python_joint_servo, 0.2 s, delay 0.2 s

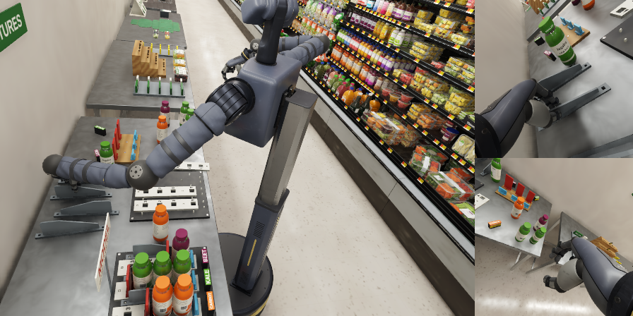R joints 54 114 -66 125 107 -39 -18, 365 -430 317, 1 -1 -100, 91 42 0, 38, tips 15 20 124, 24 74 126, 6 73 125, -10 40 66, -22 39 60. L joints 29 44 -20 55 83 -65 -72, 557 436 56, 0 0 -100, -65 76 0, 2, tips 15 -35 124, 24 -53 126, 6 -53 126, -10 -40 66, -21 -39 59. Torso joints 875. Base. Camera -276 974 921, 28 -76 -59, -88 -45 16
right.servo_j([0.947, 1.993, -1.148, 2.184, 1.860, -0.675, -0.314])
right.gripper.move(0.038)
right.move_thumb(0.015, 0.020, 0.124)
right.move_index(0.024, 0.074, 0.126)
right.move_middle(0.006, 0.073, 0.125)
right.move_ring(-0.010, 0.040, 0.066)
right.move_little(-0.022, 0.039, 0.060)
left.servo_j([0.510, 0.767, -0.350, 0.958, 1.454, -1.143, -1.252])
left.gripper.move(0.002)
left.move_thumb(0.015, -0.035, 0.124)
left.move_index(0.024, -0.053, 0.126)
left.move_middle(0.006, -0.053, 0.126)
left.move_ring(-0.010, -0.040, 0.066)
left.move_little(-0.021, -0.039, 0.059)
torso.move(0.875)
base.move(0.000, 0.000, 0.000)

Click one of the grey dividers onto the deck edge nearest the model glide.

right.servo_j([0.947, 1.993, -1.149, 2.184, 1.861, -0.674, -0.315])
right.move_middle(0.006, 0.074, 0.126)
right.move_little(-0.021, 0.039, 0.060)
left.servo_j([0.509, 0.771, -0.349, 0.968, 1.454, -1.146, -1.243])
left.gripper.move(0.000)
left.move_thumb(0.017, -0.053, 0.118)
left.move_index(0.022, -0.043, 0.122)
left.move_middle(0.005, -0.045, 0.121)
left.move_ring(-0.010, -0.040, 0.063)
left.move_little(-0.021, -0.039, 0.057)
